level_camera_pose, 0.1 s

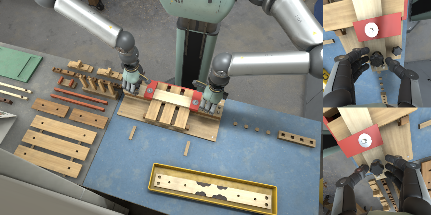R -145 972 596, 0 100 1, -56 1 -83, 38, tips 0 -29 145, 23 27 146, 0 27 147, -23 26 146. L 188 972 493, 0 100 -1, 52 1 86, 39, tips 0 29 145, 23 -26 147, 0 -27 147, -23 -26 146. Base. Camera 1064, -3 90 44, 100 3 0
R464743399500600501444501417038t500500500i500500500m500500500r500500500 L547743373500600499552501586039t500500500i500500500m500500500r500500500 B500500500

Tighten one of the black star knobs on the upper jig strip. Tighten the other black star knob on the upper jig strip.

R464743399500600501440501420031t500505500i500496500m500495500r500496500 L547743373500600499556501583030t500495500i500504500m500506499r500504500
